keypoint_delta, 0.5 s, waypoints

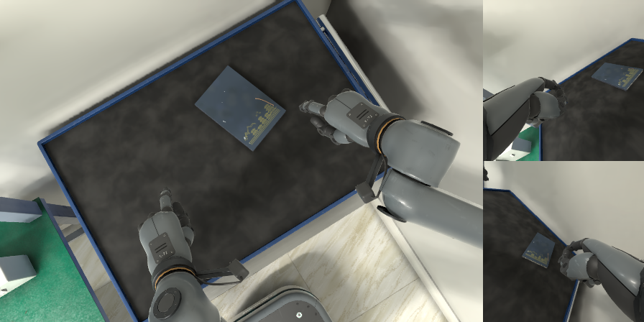R 160 776 181, -2 100 3, -65 -4 76, 0, tips 35 77 94, 30 110 121, 6 40 65, -13 38 60. L -111 789 9, 6 99 12, 55 7 -83, 0, tips 35 -78 94, 30 -110 121, 6 -40 65, -13 -38 59. Camera 1926, 0 99 16, 100 0 0

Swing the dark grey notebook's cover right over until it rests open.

R444626552496501511491499506t501500500i500499500m500500501r500499501 L593624597519492539517488537t500500500i500501500m500500500r500500500
